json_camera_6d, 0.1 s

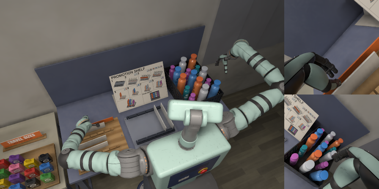R 484 -161 1277, 3 79 61, -28 -58 76, 81, tips 13 -10 103, 18 89 104, 3 90 105. L -368 203 1426, -2 56 83, 36 77 -52, 13, tips 13 -27 104, 20 -53 106, 5 -52 106. Base. Camera 1348, -1 -62 -79
{"right": {"position": [0.484, -0.161, 1.277], "rotation": [-0.960, 0.191, -0.206, -0.279, -0.581, 0.764], "gripper": 0.081, "thumb": [0.013, -0.010, 0.103], "index": [0.018, 0.089, 0.104], "middle": [0.003, 0.090, 0.105]}, "left": {"position": [-0.368, 0.203, 1.426], "rotation": [0.932, -0.287, 0.220, 0.361, 0.774, -0.520], "gripper": 0.013, "thumb": [0.013, -0.027, 0.104], "index": [0.020, -0.053, 0.106], "middle": [0.005, -0.052, 0.106]}, "base": [0.000, 0.000, 0.000]}

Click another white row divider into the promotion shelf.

{"right": {"position": [0.484, -0.161, 1.277], "rotation": [-0.960, 0.190, -0.206, -0.279, -0.581, 0.764], "gripper": 0.081, "thumb": [0.013, -0.010, 0.103], "index": [0.018, 0.089, 0.104], "middle": [0.003, 0.090, 0.105]}, "left": {"position": [-0.368, 0.205, 1.429], "rotation": [0.932, -0.287, 0.220, 0.361, 0.774, -0.520], "gripper": 0.014, "thumb": [0.013, -0.026, 0.105], "index": [0.020, -0.053, 0.106], "middle": [0.005, -0.052, 0.106]}, "base": [0.000, 0.000, 0.000]}
